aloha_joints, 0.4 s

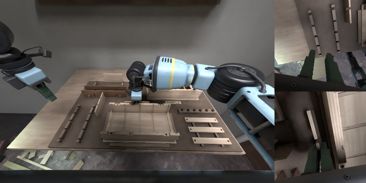R joints 112 10 -97 84 -88 84 -15, 496 3 948, -1 0 -100, -100 2 1, 5. L joints 124 68 -82 117 104 -106 25, 404 338 1106, -1 0 -100, -44 -90 0, 22. Torso joints 451. Base. Head 0 45. Camera 169 0 1369, 71 0 -71, 0 -100 0
[2.164, 1.182, -1.433, 2.034, 1.814, -1.842, 0.432, 0.20, 1.958, 0.176, -1.691, 1.464, -1.536, 1.458, -0.267, 0.04, 0.451, 0.000, 0.000, 0.000, 0.001, 0.784]

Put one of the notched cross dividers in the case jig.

[2.163, 1.183, -1.434, 2.035, 1.813, -1.841, 0.432, 0.20, 2.049, 0.181, -1.644, 1.470, -1.452, 1.530, -0.278, 0.00, 0.452, 0.000, 0.000, 0.000, 0.004, 0.782]
